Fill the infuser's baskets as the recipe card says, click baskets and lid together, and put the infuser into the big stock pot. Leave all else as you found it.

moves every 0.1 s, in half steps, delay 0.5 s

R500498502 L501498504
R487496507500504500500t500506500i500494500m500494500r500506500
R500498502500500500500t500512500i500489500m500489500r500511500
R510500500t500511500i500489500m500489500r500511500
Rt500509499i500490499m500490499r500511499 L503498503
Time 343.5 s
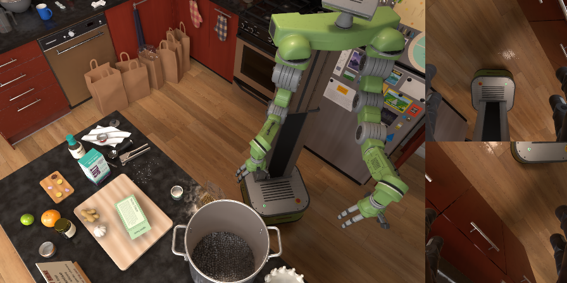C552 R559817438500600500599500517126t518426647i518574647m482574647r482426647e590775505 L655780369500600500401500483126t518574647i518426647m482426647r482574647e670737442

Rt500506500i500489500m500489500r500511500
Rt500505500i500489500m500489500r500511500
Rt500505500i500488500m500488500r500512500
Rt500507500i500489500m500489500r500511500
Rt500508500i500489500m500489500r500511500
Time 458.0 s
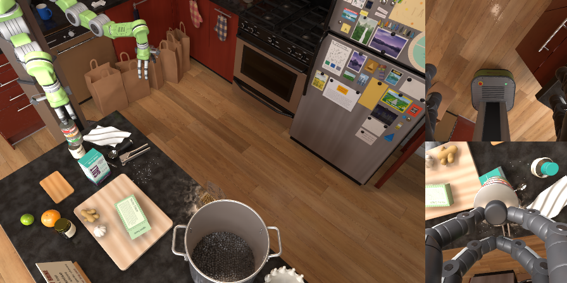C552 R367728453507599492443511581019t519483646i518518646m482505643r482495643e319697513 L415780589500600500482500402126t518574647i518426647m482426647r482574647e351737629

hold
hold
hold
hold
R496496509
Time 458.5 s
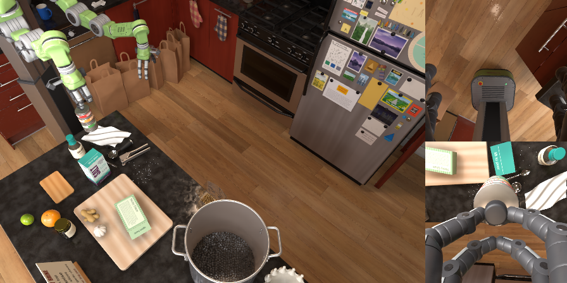C552 R380718460508599492430511571019t519483646i518518646m482505643r482495643e324688515 L415780590500600500482500402126t518574647i518426647m482426647r482574647e351737629

R495496512
hold
hold
hold
hold
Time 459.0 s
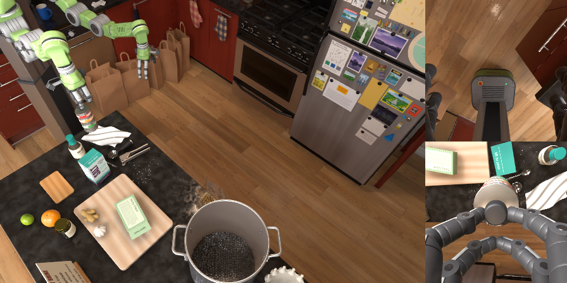C552 R380718460509599492431512571019t519483646i518518646m482505643r482495643e324689515 L415780589500600500482500402126t518574647i518426647m482426647r482574647e351737629

hold
hold
B503502498
B508506496
B514510493
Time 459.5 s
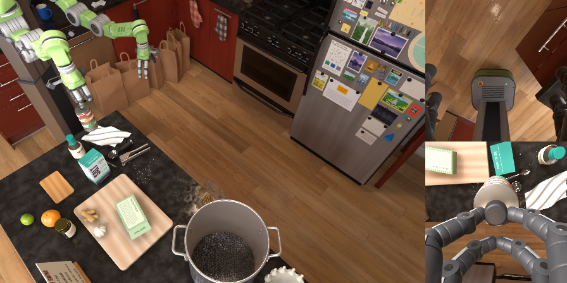C552 R380718461509599492431512571019t519483646i518518646m482505643r482495643e324689516 L415780589500600500482500402126t518574647i518426647m482426647r482574647e351737629

B519513490
B524517487
B529520485
B534523483
B537526481
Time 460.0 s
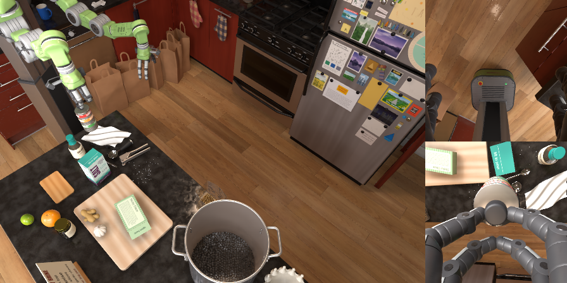C552 R380718461509599492431512572019t519483646i518518646m482505643r482495643e327689517 L416779589500600500482500402126t518574647i518426647m482426647r482574647e354737629

B541528479
B544530477
B547531476
B548533475
B550534474
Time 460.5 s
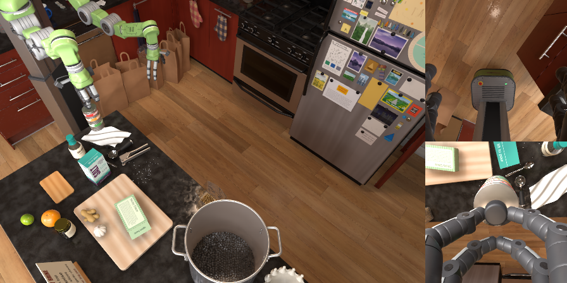C552 R389718462508599491435512575019t519483646i518518646m482505643r482495643e339689521 L432780588500600500476500403126t518574647i518426647m482426647r482574647e373737632

B551535473
B551534474
B550534474
B550534474
B548533475
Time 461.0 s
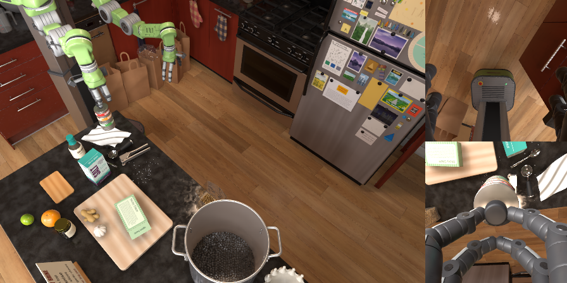C552 R401718463507599491442512581019t519483646i518518646m482505643r482495643e357689526 L456780584500600500468500405126t518574647i518426647m482426647r482574647e402737633

B545531477
B542529478
B539526480
B536524481
B531522484
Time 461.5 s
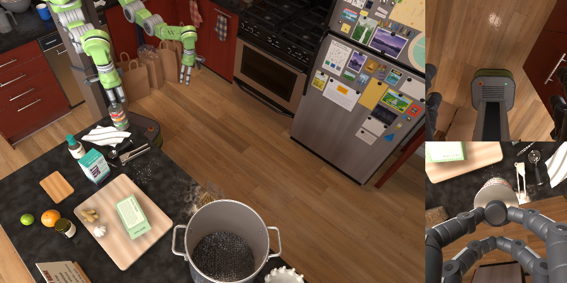C552 R416718462506599490450512586019t519483646i518518646m482505643r482495643e377689529 L482780578500600500458500409126t518574647i518426647m482426647r482574647e432737631

B527519486
B522515489
B517511491
B511507494
B505504497
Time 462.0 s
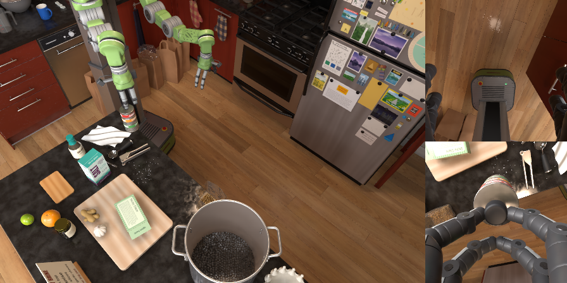C552 R427718460505599490457512590019t519483646i518518646m482505643r482495643e393689530 L502780571500600500451500413126t518574647i518426647m482426647r482574647e455737628

B502501499
B503500499
B506499499
B510499499
B514499498
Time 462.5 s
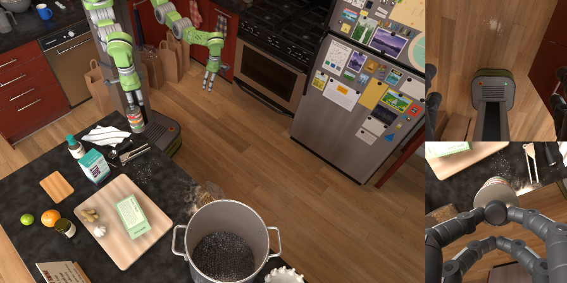C552 R432718459505599489460512591019t519483646i518518646m482505643r482495643e399689531 L511780567500600500449500414126t518574647i518426647m482426647r482574647e464737627

B518499497
B521499496
B524499496
B527499496
B529498495
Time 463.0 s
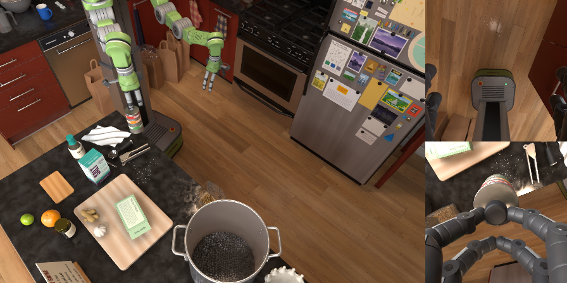C552 R432718458505599489461512591019t519483646i518518646m482505643r482495643e402689528 L512779565500600500448500414126t518574647i518426647m482426647r482574647e468737624

B532497494
B535497494
B538498494
B540498493
B542497493
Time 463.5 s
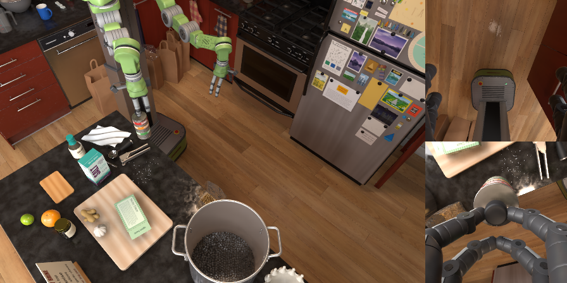C552 R441718449505599489462512592019t519483646i518518646m482505643r482495643e411689520 L522780556500600500447500415126t518574647i518426647m482426647r482574647e478737615

B544497493
B546497492
B548497492
B549496492
B550496492
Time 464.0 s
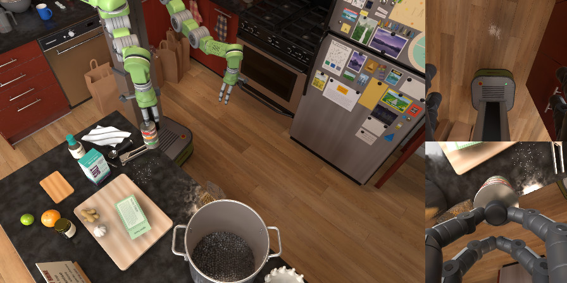C552 R452718436505599489464512593019t519483646i518518646m482505643r482495643e425689507 L536780540500600500445500417126t518574647i518426647m482426647r482574647e494737600

B550496491
B551497491
B552497491
B552496491
B552496491
